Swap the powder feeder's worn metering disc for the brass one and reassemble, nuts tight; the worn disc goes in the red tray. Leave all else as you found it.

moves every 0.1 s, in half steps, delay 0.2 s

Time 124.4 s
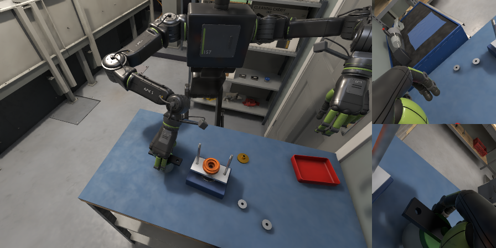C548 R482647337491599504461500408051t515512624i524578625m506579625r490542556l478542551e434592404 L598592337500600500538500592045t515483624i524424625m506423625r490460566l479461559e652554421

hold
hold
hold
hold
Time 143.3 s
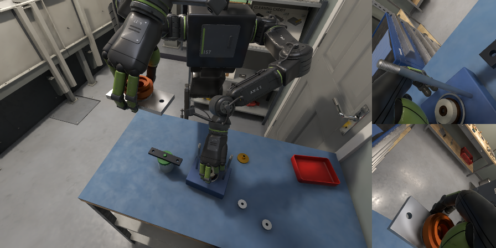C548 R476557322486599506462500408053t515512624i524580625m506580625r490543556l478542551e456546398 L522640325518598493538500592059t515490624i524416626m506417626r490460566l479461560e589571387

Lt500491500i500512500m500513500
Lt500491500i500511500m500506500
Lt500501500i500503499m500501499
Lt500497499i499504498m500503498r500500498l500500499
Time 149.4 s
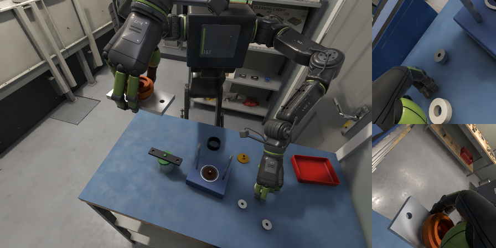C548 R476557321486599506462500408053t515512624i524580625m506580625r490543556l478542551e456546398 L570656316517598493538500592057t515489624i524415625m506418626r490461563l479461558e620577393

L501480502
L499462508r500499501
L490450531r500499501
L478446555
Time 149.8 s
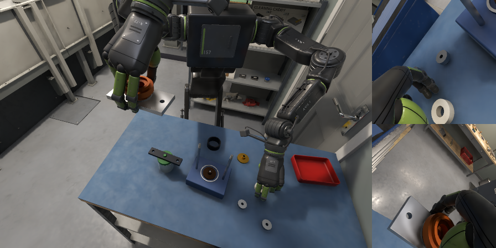C548 R476557321485599506462500408053t515512624i524580625m506580625r490543556l478542551e456546398 L570653316517598493538500592056t515488624i524418625m506418626r490461565l478461560e620576393

L467446575e518460512
L458452586e507464507
L443458582e493472500
L426464569e468478489
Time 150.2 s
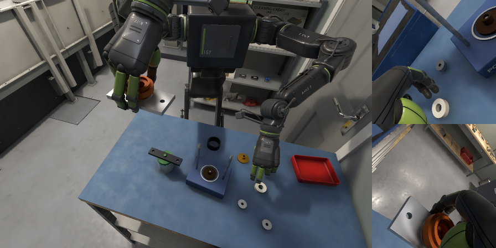C548 R476557322485599506462500408053t515512624i524580625m506580625r490543556l478542551e456546398 L564642329517598492538501592056t515488624i524418625m506418626r490460566l478461560e625569395

L410474546e441484478
L397484524e416492471
L392492503e404502472
L398496487500502500500e402514476
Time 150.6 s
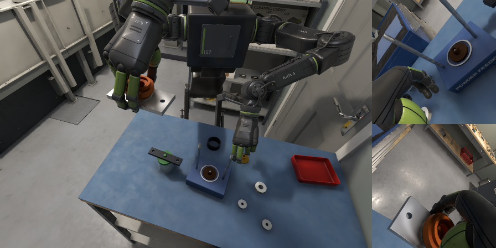C548 R476557322485599506462500408053t515512624i524580625m506580625r490543556l478542551e456546397 L544635341517598493538500592056t515488624i524418625m506418626r490460566l478461560e614563392

L421498458e415518484
L444498434
L466502431
L482508444
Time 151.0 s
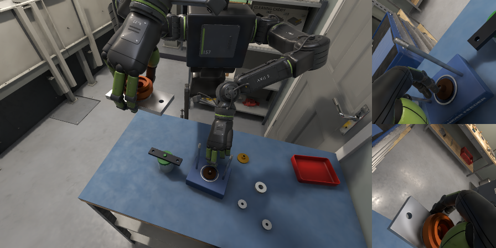C548 R476557321486599506462500408053t515512624i524580625m506580625r490543556l478542551e456546397 L527635334518598493539500592056t515488624i524418625m506418626r490460566l478461560e599565389

L495504469
L501500492
hold
hold
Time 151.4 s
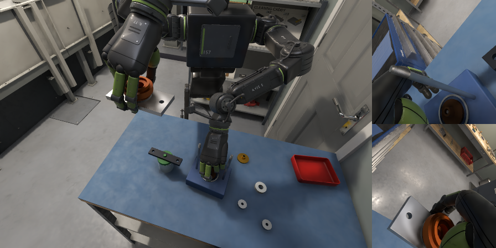C548 R476557321486599506462500408053t515512624i524580625m506580625r490543556l478542551e456546397 L522636324518598493539499592056t515489625i524418625m506418626r490460566l478461560e589570388

L502504503t500493500i500507500m500508500
L501512502t500488500i500512500m500512500
L501518502i500512500m500513500
L502518503t500490500i500506501m500506500
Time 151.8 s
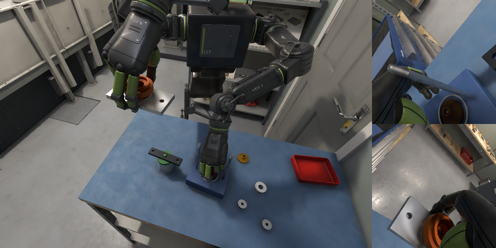C548 R476557322486599506462500408053t515512624i524580625m506580625r490543556l478542551e456546398 L522637325518598493539500592049t515486625i524421625m506422626r490460566l478461560e589570388

L504514502t500497500i500504501m500504500
L504512502t500497500i500503500
L502510503t500497499i500504499m500503499
Lt500499500i500501500m501500500
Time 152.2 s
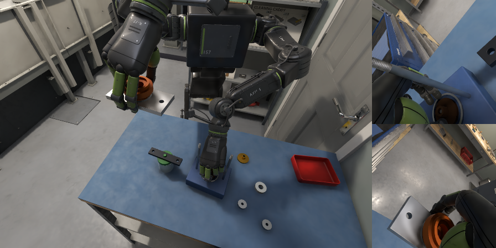C548 R476557321486599506462500408053t515512624i524580625m506580625r490543556l478542551e456546398 L522641324518598493539500592029t515475625i524431626m506432626r490460566l478461560e589573387

L502500503
hold
hold
hold
Lt500494500i500507500m500506500
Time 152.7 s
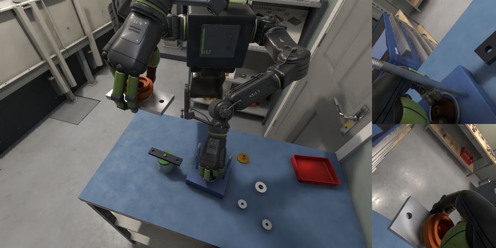C548 R476557321486599506462500408053t515512624i524580625m506580625r490543556l478542551e456546398 L522643324518598493539500592027t515474625i524432626m507432626r490460566l478461560e588574387

hold
Li500508500m500506500
Lt500499500i500502499m500506500
Lm500506500
Lm500506499
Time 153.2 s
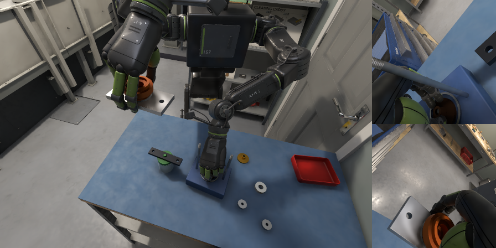C548 R476557321486599506462500408053t515512624i524580625m506580625r490543556l478542551e456546398 L522643324517598492539500592019t515471625i524436627m507439626r490460566l478461560e589574387

Li499501499m500506499
Lm500506499
Lt500495499i499504499m499502499
Lt501490497i499506498m499502498r500500498l501500498
L502498503t501486496i499508498m499504497r500500497
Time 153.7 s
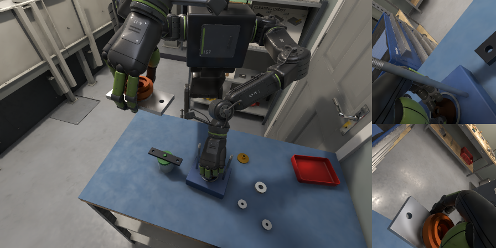C548 R476557321486599506462500408053t515512624i524580625m506580625r490543556l478542551e456546398 L522643324517598492539500592016t515471625i524436626m507445626r490460566l478461560e589574387

Lt501489497i499507498m500503498l501500497
Lt500494498i500503499r500500497l501500497
Lt500494498i500501500m500504498r500500497
Ll500500498
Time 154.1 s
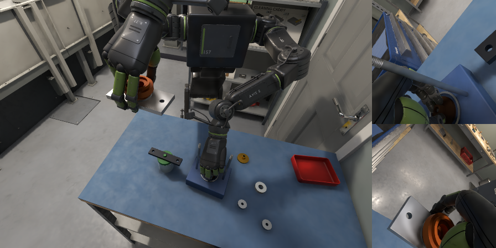C548 R476557322486599506462500408053t515512624i524580625m506580625r490543556l478542551e456546397 L523643325518598493539500592009t515467624i523441624m506445625r490460563l479461557e589574387

Lt500495499i500500501m500503499r500500497l500500498
Lt500496499r499499498
Ll500499499
Lt500494499r499498499
Lt500493498i500501499m499504498l500499499
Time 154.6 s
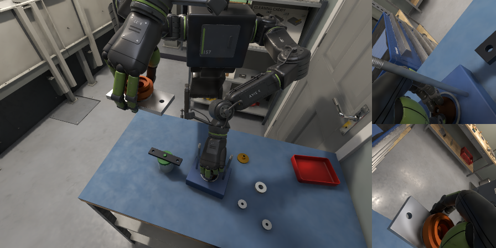C548 R476557321486599506462500408053t515512624i524580625m506580625r490543556l478542551e456546397 L522643324518598493539500592010t515468624i523441625m507445625r490459559l479460554e588574387

Lr500499499
Lt500492498i500502499m499505498r500499498l500499498
Lt500493499i500501500m500504499l500499499
L501482502t500495499m500503499r500499500
L501458502r500500501l501500501e498476501
L508450519e517466503
L521464547t499494498m500504498e533470501
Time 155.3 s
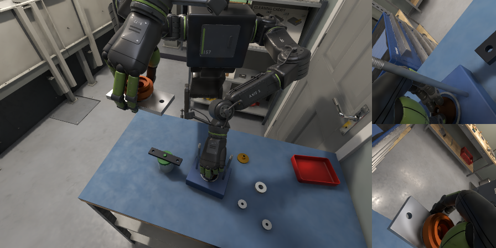C548 R476557321486599506462500408053t515512624i524580625m506580625r490543556l478542551e456546398 L522641324518598493539500592009t515468624i524442625m506445625r490458557l478459552e589571387

L534482566t499493498i499503499e552474505
L549492573t499492498i499504499m500505498r500500499l500500499e562476508
L569500556t500492498r500499498e571484511
L592502526t500491497i499505498m500506497l500500498e582494516
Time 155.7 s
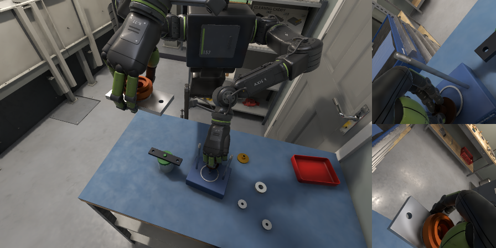C548 R476557321486599506462500408053t515512624i524580625m506580625r490543556l478542551e456546398 L526635332517598492539501592008t515466624i524441625m506445625r490458558l479459553e596566388

L606502504e585498520
L610502496e584500526
L607502496m499505498l500499500e584502532
L607502496e580502537
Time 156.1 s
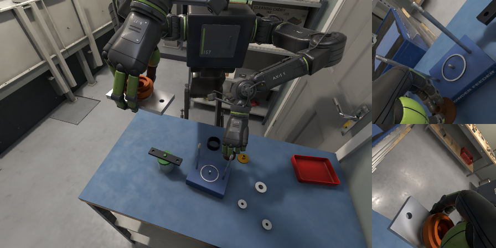C548 R476557322486599506462500408053t515512624i524580625m506580625r490543556l478542551e456546397 L544635339517598492539501592008t515466624i523442625m507446625r490457556l478459551e614563392

L605500497e575502540
L605500497e569504542
L605502497e567506546
L605500497500498500500e559506546
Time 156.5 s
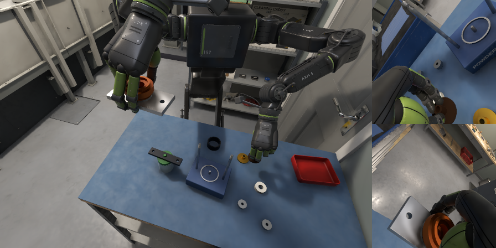C548 R476557321486599506462500408053t515512624i524580625m506580625r490543556l478542551e456546398 L567636338517598492539501592007t515466624i523442624m506446625r490457556l478458551e632563400

L605500497e556508548
L604500495e547504545
L604502495
L604500495
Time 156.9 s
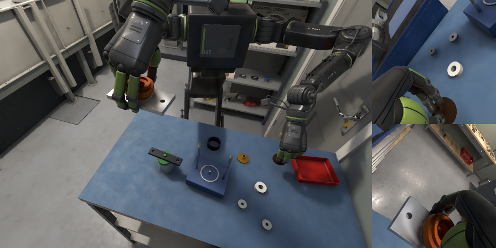C548 R476557321485599506462500408053t515512624i524580625m506580625r490543556l478542551e456546397 L591637336517598492538501592007t515466624i523442624m506446625r490457556l478458551e646564411

Rt501516498m499491497 L604500495
L604500495
L584512497
L550530499e505508507
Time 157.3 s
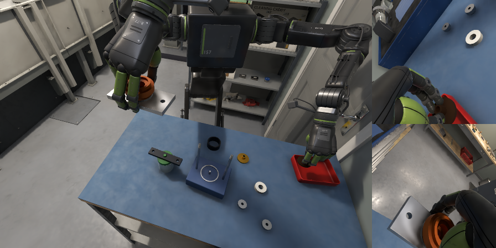C548 R476557322485599506462500408053t515512624i524580625m506580625r490543556l478542551e456546397 L617638335517598492538500592007t515466624i523442624m506446625r490457556l478458551e657567424

L521532502e496510491
L504512502e496508491
Le498500497
hold
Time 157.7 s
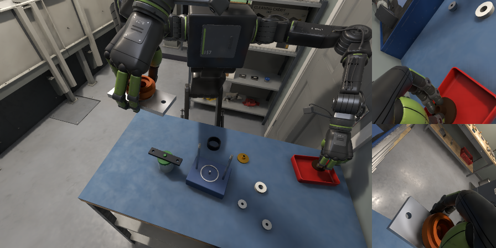C548 R477557322485599506462500408053t515512624i524580625m505580625r490543556l478542551e456546397 L627643334517598493538500592007t515466624i523442624m506446625r490457556l478458551e658569425

hold
hold
hold
L497498502
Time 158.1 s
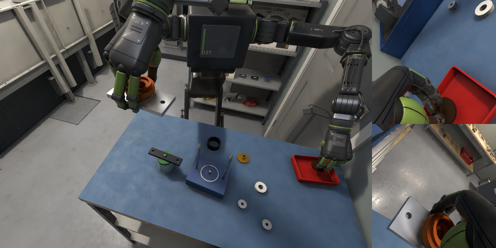C548 R476557322485599506462500408053t515512624i524580625m505580625r490543556l478542551e456546398 L627644334517598492538500592007t515466624i523442624m506446625r490457556l478458551e658569425

L494498502
Rt499515498 L494496502
Lt499492498i499506498
L497496502
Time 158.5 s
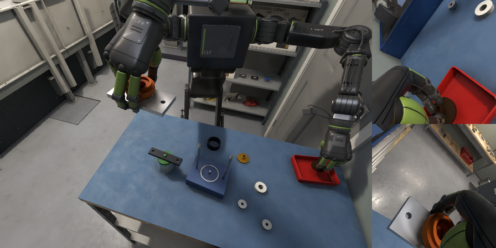C548 R477557321485599506462500408053t515512624i524580625m505580625r490543556l478542551e456546397 L627644334517598492538500592007t515466624i523442624m506446625r490457556l478458551e658569425

hold
hold
L498500501
L497504502
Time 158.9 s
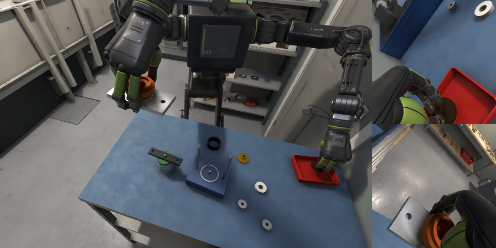C548 R477557322485599506462500408053t515512624i524580625m505580625r490543556l478542551e456546397 L626644334517598492538500592008t514467624i523443624m506447625r490457556l478458551e658569425

L498506504
L498508504
L500508503
L497508502
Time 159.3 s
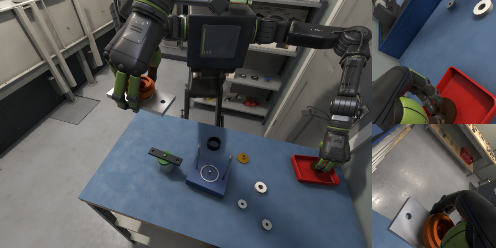C548 R476557321485599506462500408053t515512624i524580625m505580625r490543556l478542551e456546397 L626645334517598492538500592008t514467624i523443624m506447625r490457556l478458551e658569424

L497508502t501490498i499504499m500504498
L497506502
L500506503
L500508503
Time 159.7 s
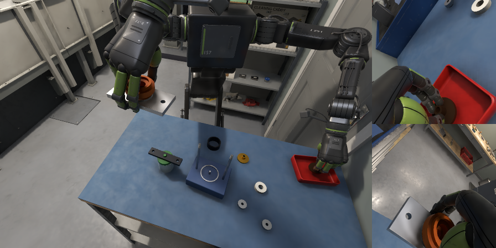C548 R476557321485599506462500408053t515512624i524580625m505580625r490543556l478542551e456546397 L626648334517598492538500592008t514467624i523442625m506447625r490457556l478458551e657571424

L498508504
L497506502
L497506502
L498508501
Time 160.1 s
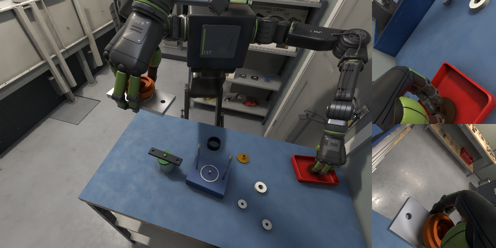C548 R477557321485599506462500408053t515512624i524580625m505580625r490543556l478542551e456546397 L626650334517598493538500592007t514466625i523442625m506446625r490457556l478458551e657571423

L500508503
L498508504
L498508504
L498496504
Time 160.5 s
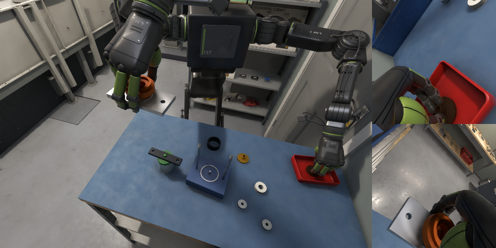C548 R476557321485599506462500408053t515512624i524580625m505580625r490543556l478542551e456546397 L627653334517598492538500592008t514466625i523442625m506446625r490457556l478458551e657572422

hold
hold
hold
hold
